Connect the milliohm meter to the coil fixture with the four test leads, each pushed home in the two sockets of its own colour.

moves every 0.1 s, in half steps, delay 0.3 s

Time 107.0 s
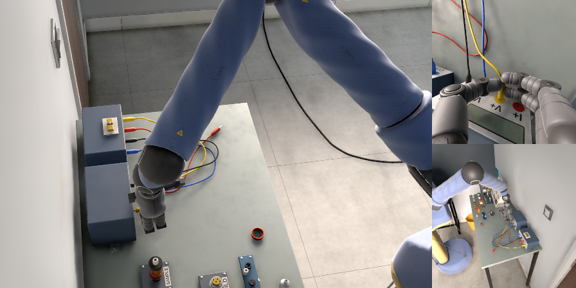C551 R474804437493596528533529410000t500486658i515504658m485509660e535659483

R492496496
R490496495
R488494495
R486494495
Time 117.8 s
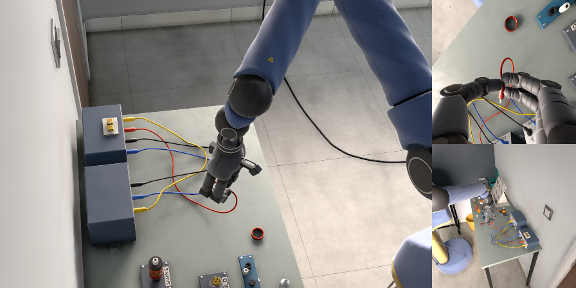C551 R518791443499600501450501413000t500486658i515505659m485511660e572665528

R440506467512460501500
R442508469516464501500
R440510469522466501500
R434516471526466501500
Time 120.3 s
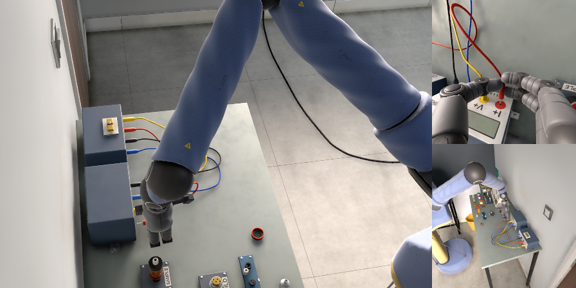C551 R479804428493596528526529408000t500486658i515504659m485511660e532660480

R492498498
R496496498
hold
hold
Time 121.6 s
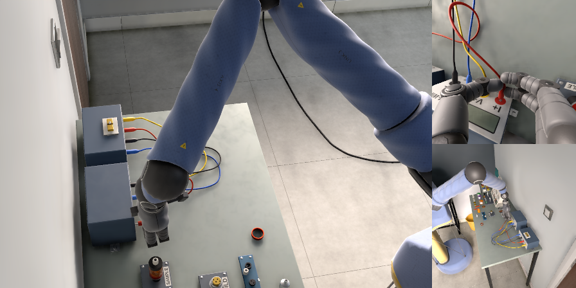C551 R476804427493596528533529410000t500487658i515503659m485510660e532660479

R490494497
R488494495
R484494495
R484494495
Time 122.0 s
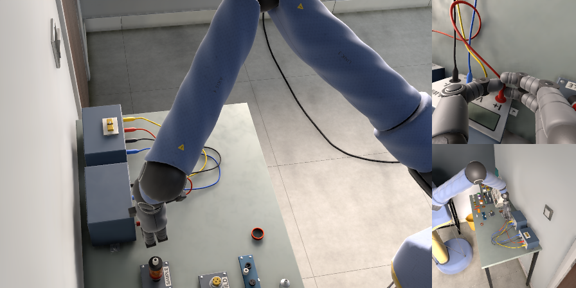C551 R475804427493596528533529410000t500487659i515503659m485510660e531660478

R484494495
hold
hold
R496494498
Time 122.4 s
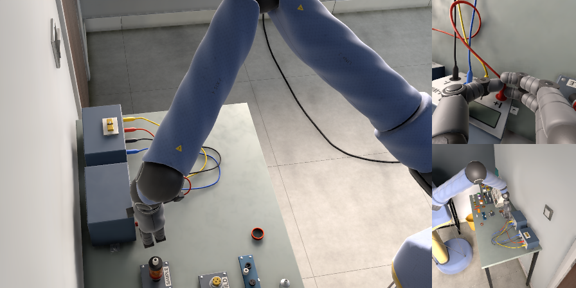C551 R474804427493596528533529410000t500488659i515503659m485511661e531660477

R506494500
R508494500t500518488i500487492m500482491
R508494500
hold
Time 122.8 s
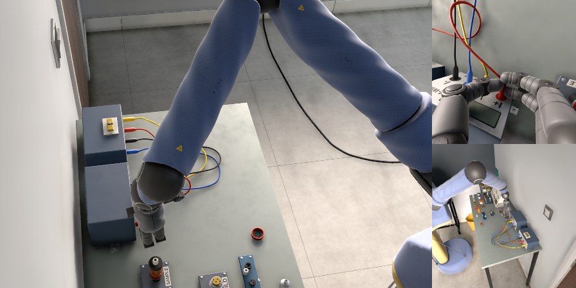C551 R474804427492596528533529410000t500488659i515503659m485511661e531660478

hold
hold
Rt500516489i500490493m500485491
R504496500t500503494i500504497m500498495
Rt500488498i500518499m500512498
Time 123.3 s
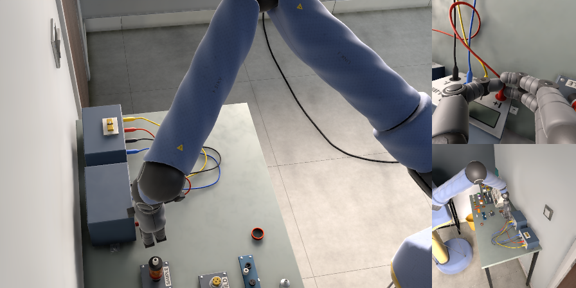C551 R475804427493596528533529410000t500487659i515503660m485510661e531660478

Rt500483500i500524500m500516499
Rt500481503i500522502m500517501
R502494498t500490502
R506484496t500497501i500505501
R512468493498500500500t500501500i500501500m500501500
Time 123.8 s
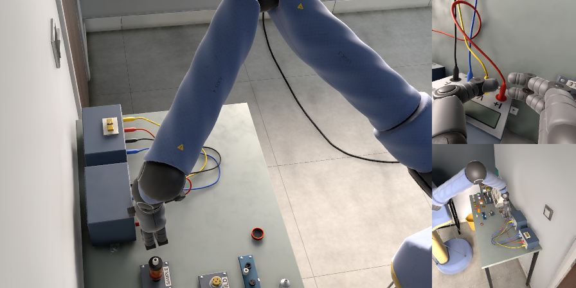C551 R475804427493596528533529410029t500473659i515524660m485524660e532660478

R520448493492500498500t500501499
R526436497484500497500
R526436507474500497500
R529446513470500500500
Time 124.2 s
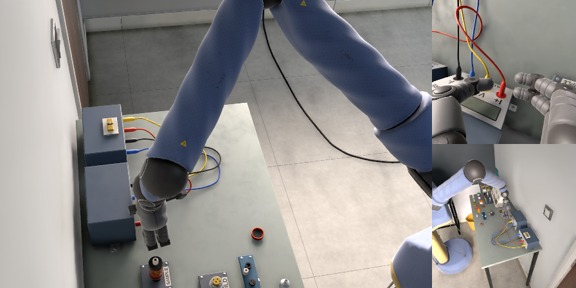C551 R477798426493596526534527410037t500470659i515529660m485529660e535657481

R535458518470498508500
R541466518477498517500e569562635
R539474514487498527500e560556607
R533482510498500532500
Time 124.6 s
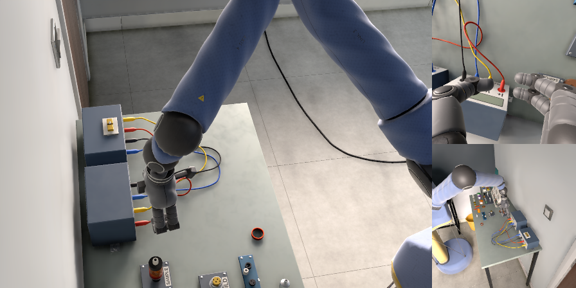C551 R483787428491599506534509406036t500470659i515528660m485529660e549661506

R528484509502500534500
R526484509502500534500
R527484511502500534500
R529482513504500534500
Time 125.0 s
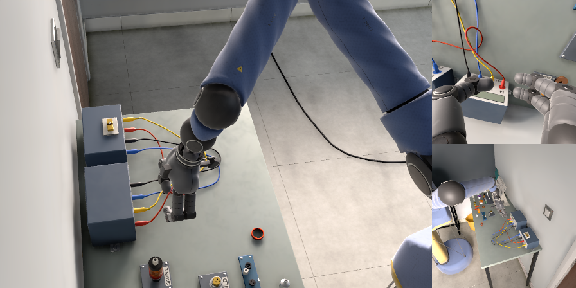C551 R489783431470595501533511406036t500470659i515528660m485529660e560669523

R533474512504500530500e534506528
R537470512501500524500e543484518
R535470510501500514500e539486518
R528476509e529500519
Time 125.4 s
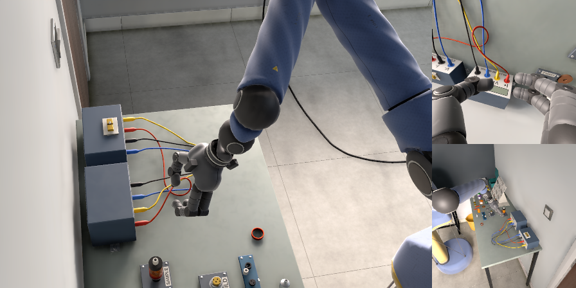C551 R494779434448586503529520407036t500470659i515528660m485529660e567672530

R518486505e521500513
R510492503e518490503
Re514486497
R504494498e510488497
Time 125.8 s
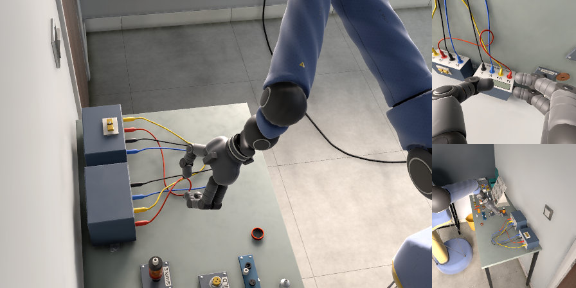C551 R499774436443582503528522407036t500470659i515528660m485529660e574668531

Re506498502
hold
hold
hold
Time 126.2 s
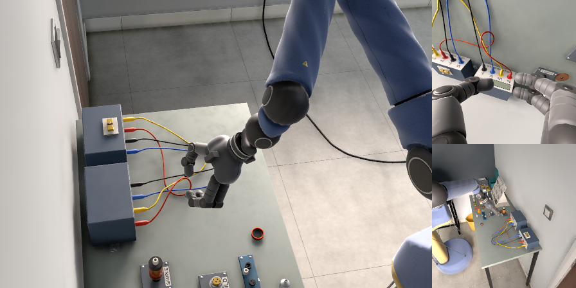C551 R500774436443582503528523407036t500470659i515528660m485529660e576663529

hold
hold
hold
hold
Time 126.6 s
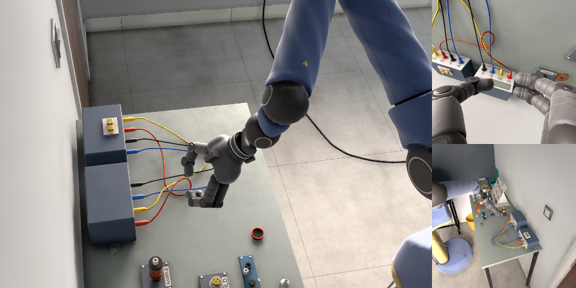C551 R500774436443582503528522407036t500470659i515528660m485529660e576663529

hold
hold
hold
hold
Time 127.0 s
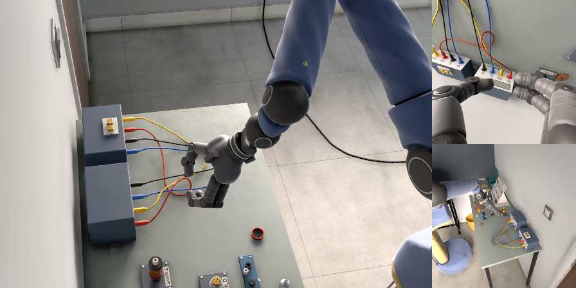C551 R500774436443582503528522407036t500470659i515528660m485529660e576663529

hold
hold
hold
hold
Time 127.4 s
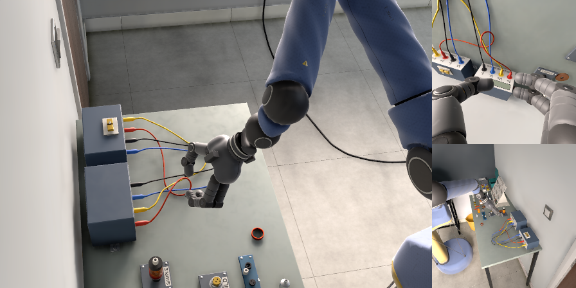C551 R500774436443582503528522407036t500470659i515528660m485529660e576663529

done
